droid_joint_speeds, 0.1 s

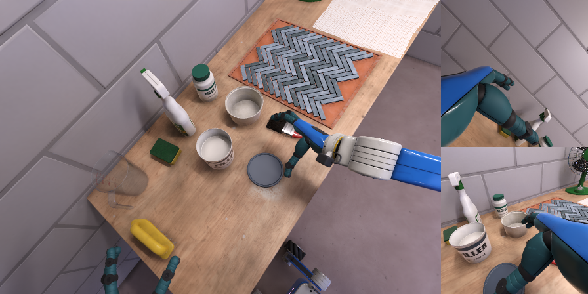R joints 0 62 -2 122 -141 53 -86, 565 -331 139, 46 56 -69, 75 -66 -4, 96, tips 15 -36 106, 21 129 107, 4 130 108. L joints 18 16 -22 132 -9 -55 117, 575 40 302, 62 -79 -1, -79 -62 0, 96, tips 15 12 123, 21 -106 124, 4 -106 125. Torso joints 660. Camera 455 -131 690, 37 -16 -91, -71 -68 -17

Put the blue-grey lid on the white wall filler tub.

[0.12, -0.38, -0.18, -0.11, -0.15, -0.13, -0.53, 0.00, 0.000, 0.000, 0.000, 0.000, 0.000, 0.000, 0.000, 0.000, 0.000, -0.01, 0.00, -0.01, -0.01, -0.01, 0.02, 0.00, 0.00, 0.000, 0.000, 0.000, 0.000, 0.000, 0.000, 0.000, 0.000, 0.000, 0.005]
